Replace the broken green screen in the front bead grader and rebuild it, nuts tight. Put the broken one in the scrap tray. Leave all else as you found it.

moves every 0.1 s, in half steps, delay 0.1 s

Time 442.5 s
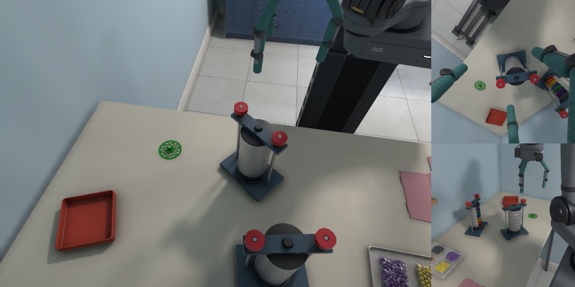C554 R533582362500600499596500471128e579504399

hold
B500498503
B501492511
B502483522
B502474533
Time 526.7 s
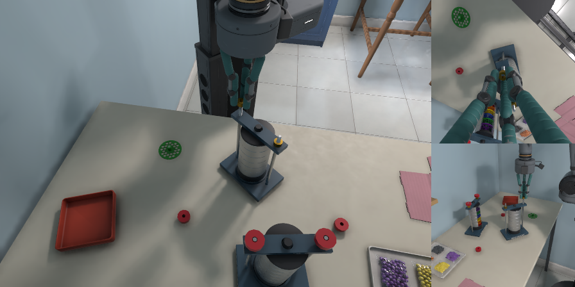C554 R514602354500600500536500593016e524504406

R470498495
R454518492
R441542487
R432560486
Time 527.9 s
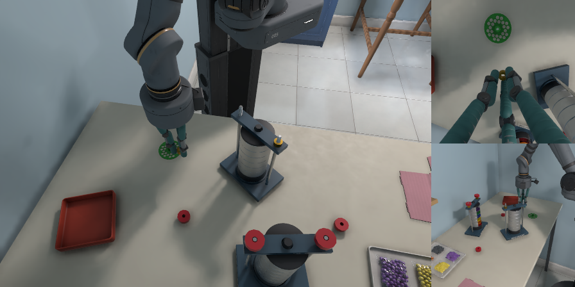C554 R471645345501600501536499593016e491521376

R434574485
R445562487
R465546492
R479534495
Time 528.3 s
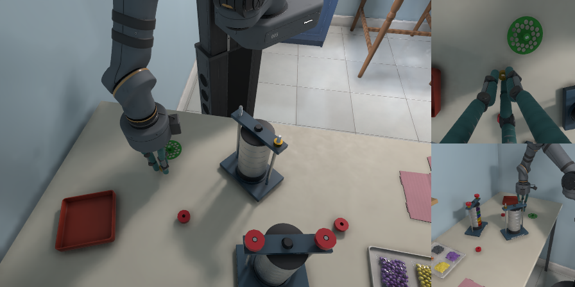C554 R461657343501600501536499593016e480533370

R490526497
R497520499
hold
R502502499500500500515
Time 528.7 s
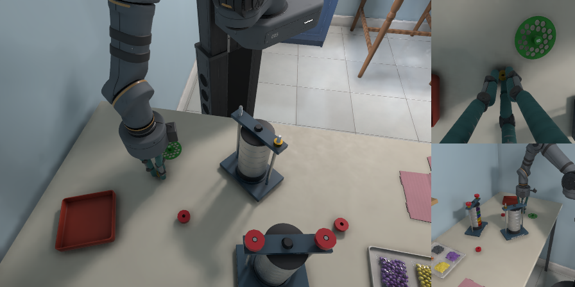C554 R460660343500600500536500593016e478536368

hold
hold
R500500500
hold
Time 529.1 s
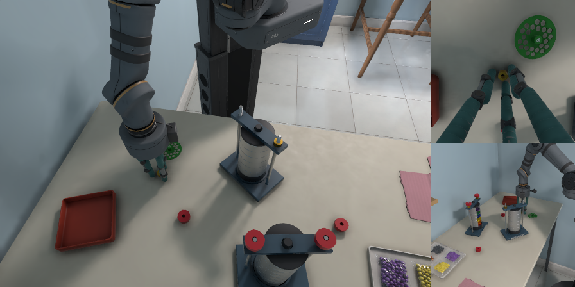C554 R460661343500600500536500593031e478536368

hold
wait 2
R500486500
R502472499
R516462498500498500500
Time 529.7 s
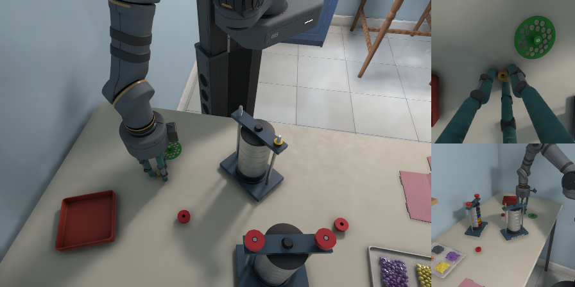C554 R460659343500600500536500593031e479534369

R535458495500496500500
R555448491500494500500
R569438490500494500500
R579430488500494500500
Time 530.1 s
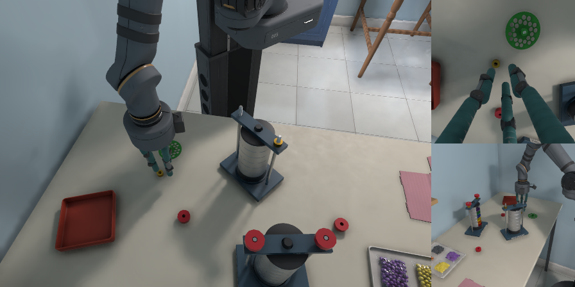C554 R469648342500600500533500594031e489525372

R584424489502494499500
R585420488502494499500
R584420489502492499500
R584420489502492499500
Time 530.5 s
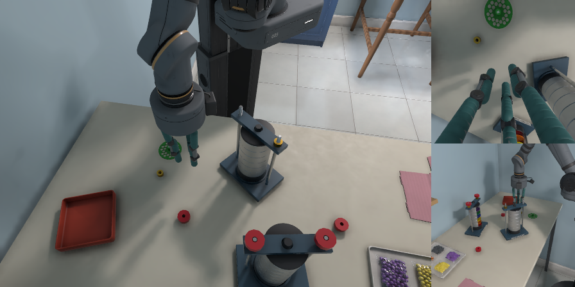C554 R490629339499600499528501596031e505514379

R584420489502494499500
R585420486502494499500
R585422486502492499500
R587424485502492499500
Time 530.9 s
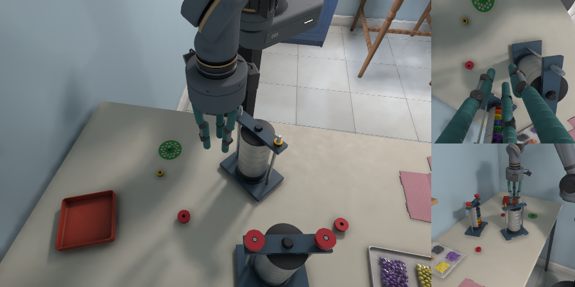C554 R506614337499600500523500597031e519508387

R588428485501494497500
R585440486501494497500
R577454487500494500500
R560476489500496500500
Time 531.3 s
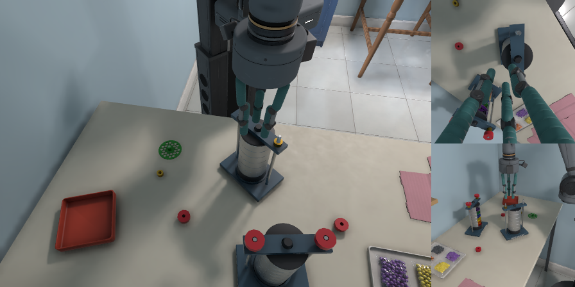C554 R524599334500600500518500598031e528507390

R546496492
R526512494501498497500
R510520498
R502516499
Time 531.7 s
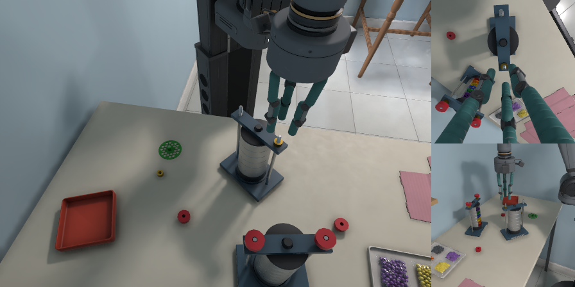C554 R533599333500600500516500599031e531507389

hold
hold
hold
R498514501
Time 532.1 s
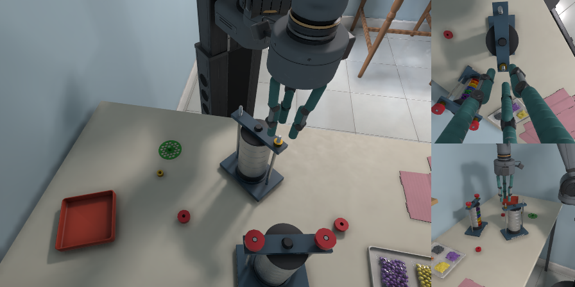C554 R533601333500600500516500599031e531507389

R499528503
R501538502498500501500
R502542499
R500536500
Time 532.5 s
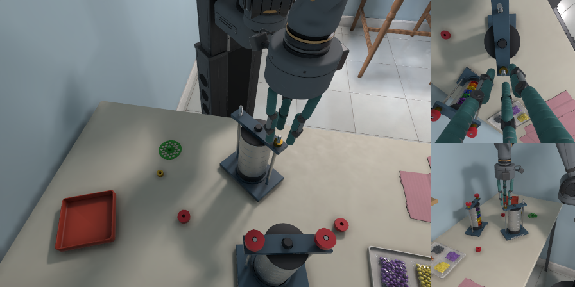C554 R533609333500600500516500599031e531508386

R500526500
R500514500
hold
hold
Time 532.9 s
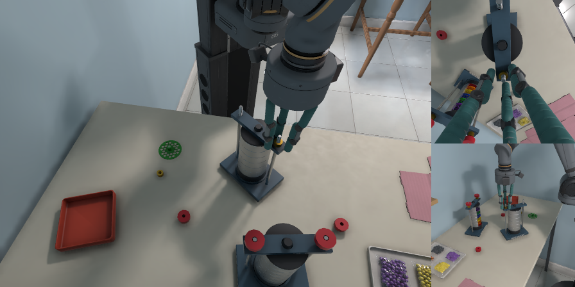C554 R533612333500600500516500599031e531509385

R500498500500500500478
hold
R500500500
hold
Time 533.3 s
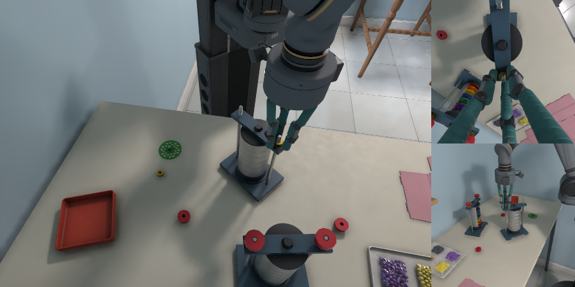C554 R533611333500600499516501599017e531509385

hold
hold
hold
hold
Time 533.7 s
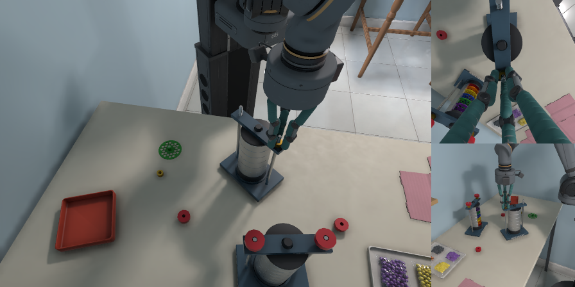C554 R533611333500600499516501599016e531509385

R500498500
R500490500
R500480500
R500472500
R500468500
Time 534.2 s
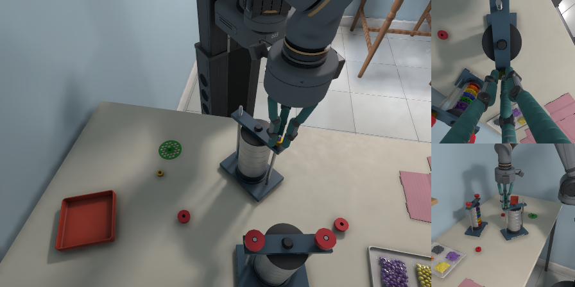C554 R533609333500600500516500599016e531508387

R500470500
R498478501
hold
R500498500
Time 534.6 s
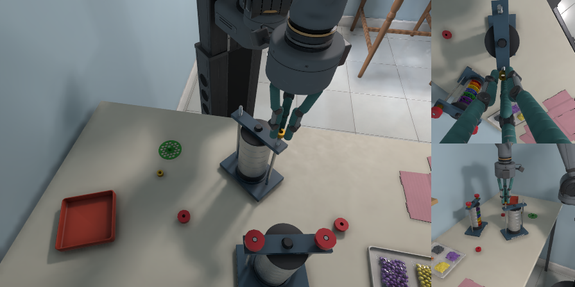C554 R533603333500600499516501599016e531507389

hold
hold
R507492502
R514486503
R528496506
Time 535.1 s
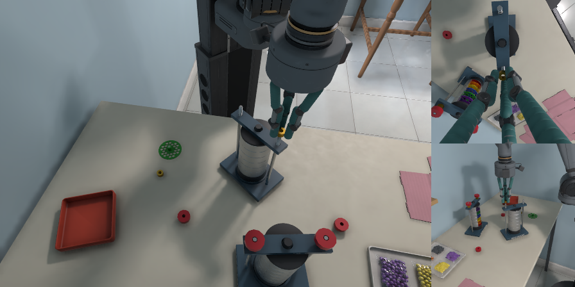C554 R534601333500600499516501599016e531507389

R545516510
R559540513
R566560515
R571574517
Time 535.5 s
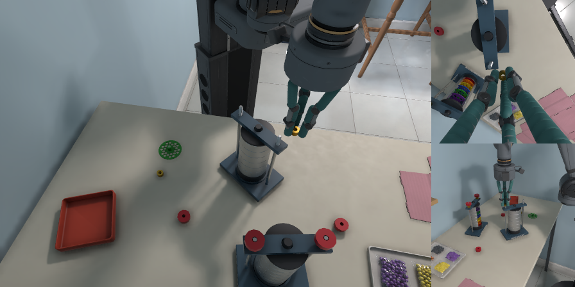C554 R544607336500600500516500599016e538508388

R576580518
R574584518
R571586517
R570588515
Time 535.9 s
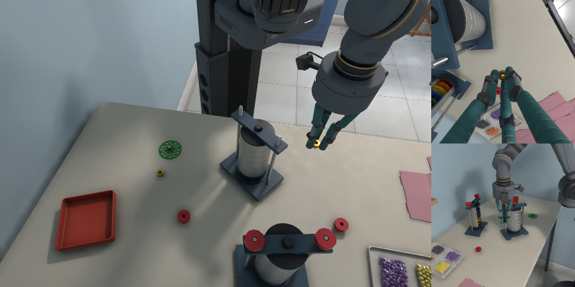C554 R560625340499600500516500599016e549512380

R570586515
R570586515
R569584516499498498500
R559574513
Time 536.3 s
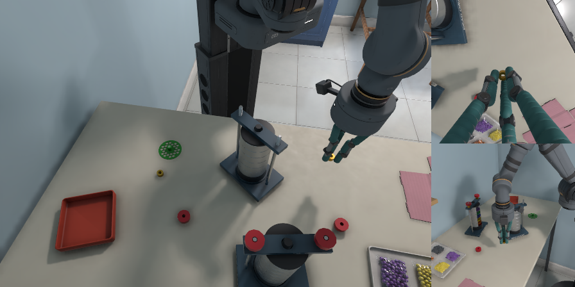C554 R577647344499600500516500599016e564521370

R547562510
R528548506
R513536501
R504526500
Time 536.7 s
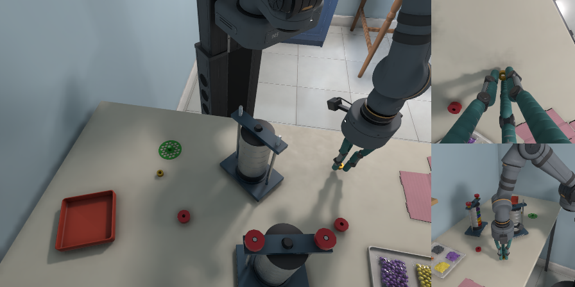C554 R583657345500600500516500599016e573530365

R500520500
hold
R500502500500500500515
hold
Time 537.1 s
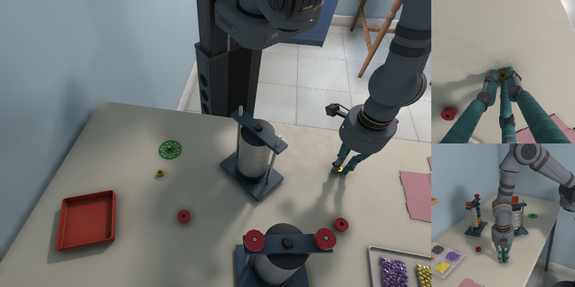C554 R584661346500600500516500599016e573531364

hold
hold
hold
hold
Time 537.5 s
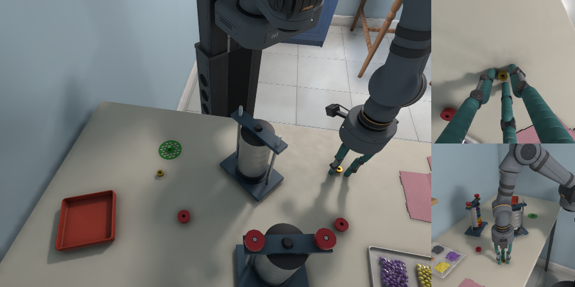C554 R584661346500600500516500599031e573531364

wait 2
R500486500
R496468500
R481450501500496500500
R464438501500492500506
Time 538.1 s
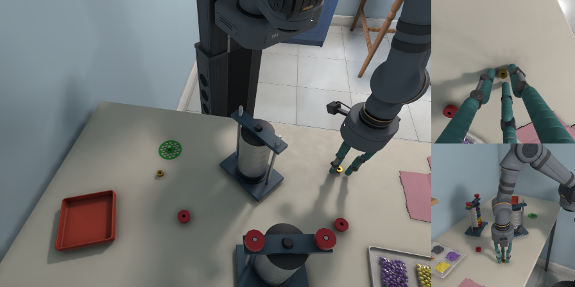C554 R582654346500600500515500599031e570526367

R446426500500490500500
R431418499503488501511
R423414500503486501500
R420410499501486502505
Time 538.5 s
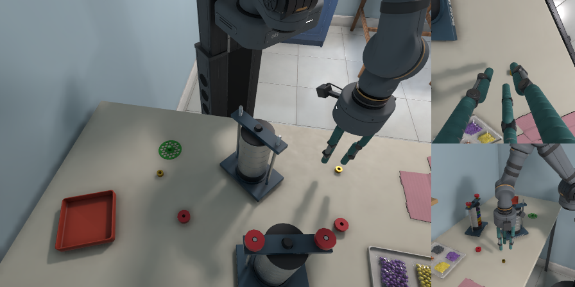C554 R568637345500600500506500600043e555514377

R421410501501486502500
R423412500501486502507
R422412498503486501500
R420412499503488501507
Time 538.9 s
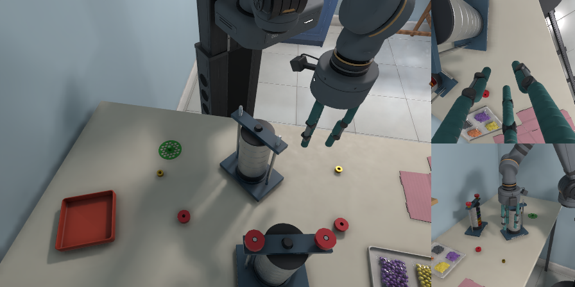C554 R554620345500600499496501600053e540507391

R418414498501488502500
R416422501501488502504
R423438500503488501500
R431458499503490501500
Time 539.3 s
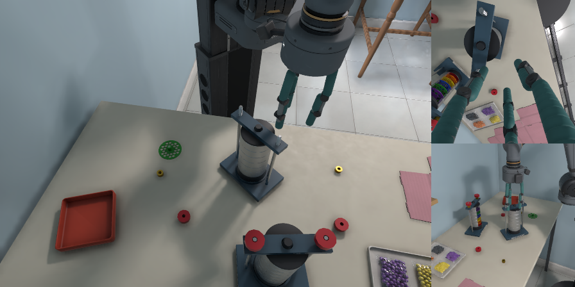C554 R534600345500600500486500599060e529504400

R447484497501492502500
R463506498
R478522500501498502500
R491526499501498502500
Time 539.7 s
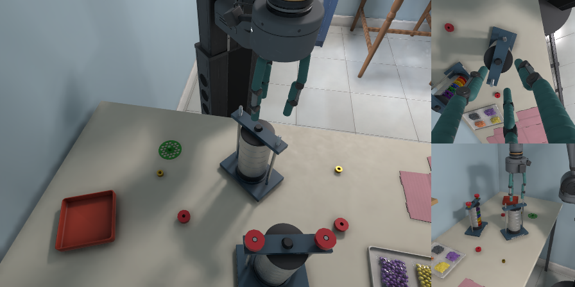C554 R526599345500600500482500598060e525504400

R499516498500498500500
hold
hold
R498514501
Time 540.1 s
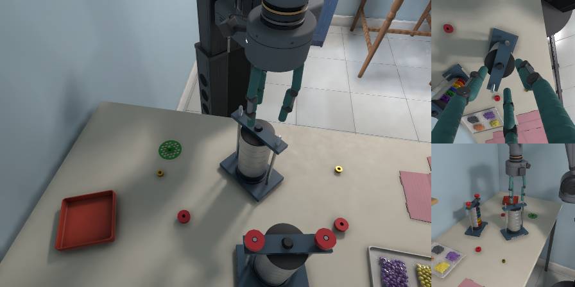C554 R525602345500600500481500598060e525505399

R497532499
R497542499
R499542498
R500536500
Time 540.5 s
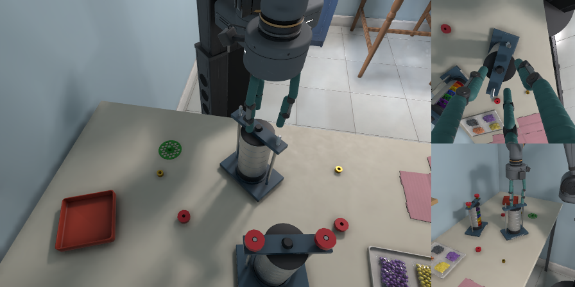C554 R525611345500600500481500598060e525506395

R501526502
R500514500
hold
hold
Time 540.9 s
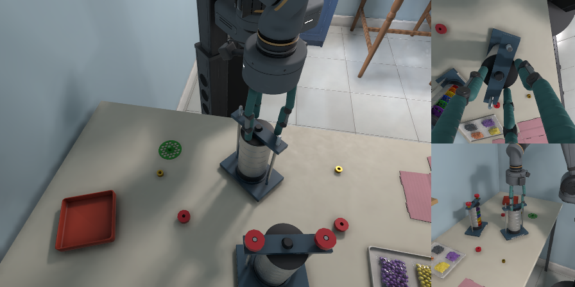C554 R525614345500600500481500598061e525506393

R500498500500500500469
hold
hold
hold
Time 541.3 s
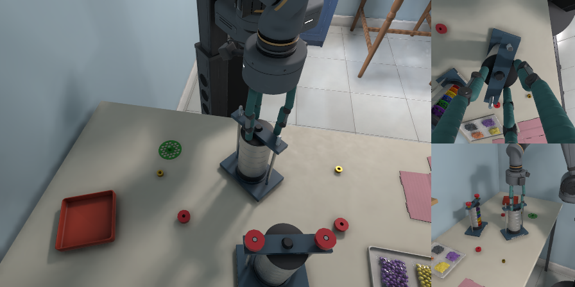C554 R525614345500600500481500598050e525506393

hold
hold
hold
hold
